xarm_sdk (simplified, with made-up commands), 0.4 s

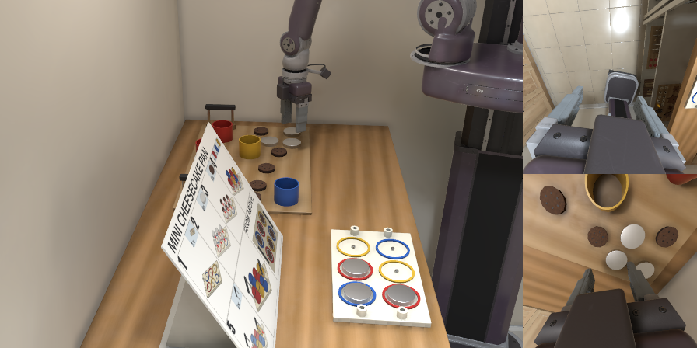R -20 -547 941, 1 1 -100, -66 -75 -1, 61. L 441 211 1094, 0 0 -100, 0 -100 0, 94. Base. Camera 1437 -150 1594, -84 -28 -47, -32 95 0
right.set_servo_cartesian([-19.8, -546.8, 941.1, -179.3, -0.2, -41.3])
right.set_gripper_position(553)
left.set_servo_cartesian([440.6, 211.3, 1093.7, -179.9, 0.1, 0.0])
left.set_gripper_position(850)
base.move(0.0, 0.0, 0.0)

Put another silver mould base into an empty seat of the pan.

right.set_servo_cartesian([-32.8, -554.1, 929.6, -179.7, -0.2, -41.9])
left.set_servo_cartesian([440.6, 211.3, 1093.7, -180.0, 0.1, 0.0])
base.move(0.1, -0.2, 0.0)
